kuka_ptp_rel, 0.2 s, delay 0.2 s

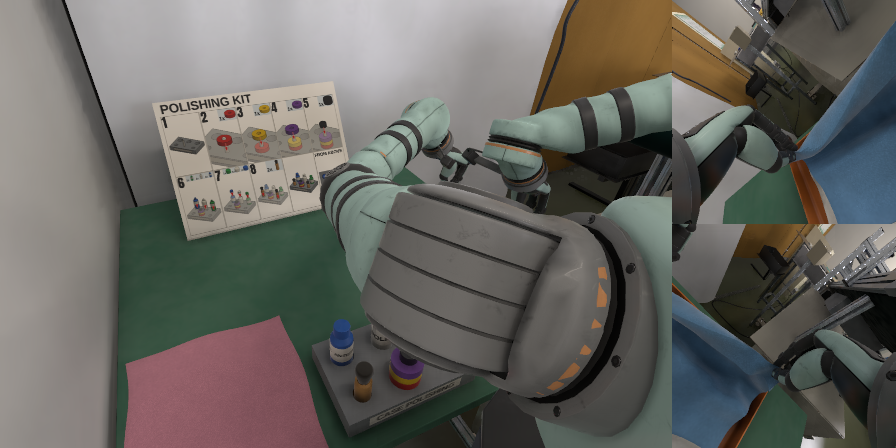R joints 108 15 -99 80 -138 117 -76, 496 15 125, 0 0 -100, 54 -84 0, 0, tips 15 38 102, 18 49 105, 3 43 104. L joints 67 31 -39 59 91 -72 -9, 659 117 95, 5 1 -100, -58 81 -2, 0, tips 9 -31 103, 17 -37 104, 3 -45 103. Torso joints 241. Base. Camera -118 295 532, 81 8 -58, 10 -99 0

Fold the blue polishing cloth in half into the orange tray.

R: PTP_REL {A1 -0.12, A2 -2.19, A3 0.01, A4 -1.39, A5 0.16, A6 0.25, A7 0.65}
L: PTP_REL {A1 -1.29, A2 1.53, A3 0.33, A4 2.22, A5 0.37, A6 -0.31, A7 0.37}
